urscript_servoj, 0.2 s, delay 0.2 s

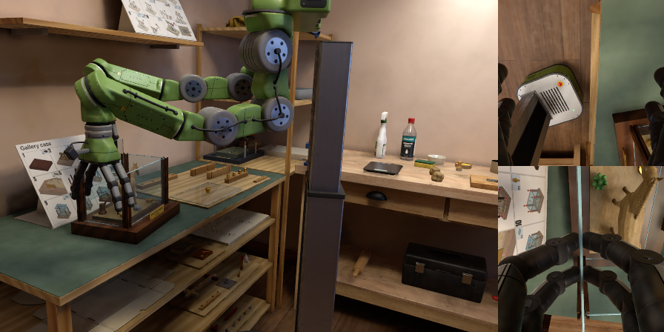R joints -23 48 27 29 131 133 -17, 636 36 1077, -1 -1 -100, -99 15 1, 0, tips 18 -6 145, 18 7 145, -18 7 146, -18 -6 146. L joints 35 -9 76 46 119 150 -120, 440 450 1045, 0 0 -100, 92 -39 0, 126, tips 18 74 147, 18 -74 147, -18 -74 147, -18 74 147. Torso joints 823. Base. Camera 0 1332 1356, 10 -97 -23, -99 -11 4
servoj([-0.3971, 0.8419, 0.4751, 0.5042, 2.2908, 2.3151, -0.2986]) # right
rq_move(255) # right
set_thumb([0.018, -0.006, 0.145]) # right
set_index([0.018, 0.007, 0.145]) # right
set_middle([-0.018, 0.007, 0.146]) # right
set_ring([-0.018, -0.006, 0.146]) # right
servoj([0.6141, -0.1582, 1.3320, 0.8038, 2.0688, 2.6112, -2.0919]) # left
rq_move(0) # left
set_thumb([0.018, 0.074, 0.147]) # left
set_index([0.018, -0.074, 0.147]) # left
set_middle([-0.018, -0.074, 0.147]) # left
set_ring([-0.018, 0.074, 0.147]) # left
set_torso([0.823])
set_base([0.000, 0.000, 0.0000])

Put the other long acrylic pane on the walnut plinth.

servoj([-0.3978, 0.8389, 0.3427, 0.5484, 2.3921, 2.1562, -0.1967]) # right
set_thumb([0.018, 0.013, 0.134]) # right
set_index([0.018, -0.022, 0.127]) # right
set_middle([-0.018, -0.023, 0.127]) # right
set_ring([-0.018, 0.021, 0.129]) # right
set_base([0.000, 0.000, -0.0002])
